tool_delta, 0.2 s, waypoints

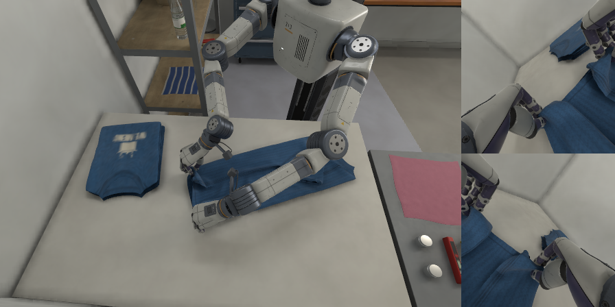R -171 783 422, -19 98 -9, -86 -21 -46, 0, tips 15 36 124, 22 50 125, 5 52 126, -13 47 122, -28 49 110. L -117 784 236, -21 98 -3, 97 21 13, 0, tips 15 -33 123, 21 -47 124, 5 -45 125, -13 -47 121, -28 -49 109. Base. Camera 1641, -2 84 54, 100 2 0

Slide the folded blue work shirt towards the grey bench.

R500498494500500500501t506539478i497477488m500487493r500500500l500500500 L500502494t505463482i497521489m500509495r500500500l500500500 B500500500
